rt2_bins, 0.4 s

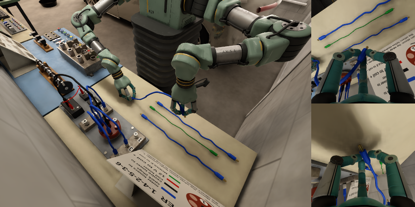R 412 69 847, -1 50 -87, -60 69 40, 13, tips 0 -12 142, 21 10 147, -8 0 141. L 406 404 1041, 0 12 -99, -7 99 12, 11, tips 0 16 145, 13 -7 146, -9 -5 146. Base. Camera 733 536 1535, -46 -39 -80, -66 75 2

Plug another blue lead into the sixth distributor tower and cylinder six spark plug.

0 128 128 128 128 128 128 226 128 128 128 129 128 128 128 128 128 128 128 128 126 129 128 255 128 128 128 128 128 128 128 128 128 128 128 128
